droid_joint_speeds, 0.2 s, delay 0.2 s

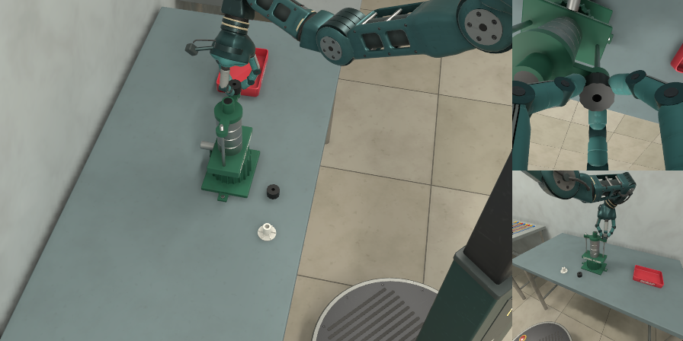R joints -12 46 49 39 -106 79, 566 174 256, 0 0 -100, 52 -86 0, 25, tips 0 -21 151, 17 10 151, -18 10 151. Torso joints 834. Base. Camera -355 781 1363, 49 -36 -79, -59 -81 0

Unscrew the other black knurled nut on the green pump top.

[-0.01, 0.06, -0.14, -0.04, 0.02, -0.07, 0.93, 0.000, 0.000, 0.000, 0.000, 0.000, 0.000, 0.000, 0.000, 0.000, 0.000, 0.000, 0.000, 0.00]
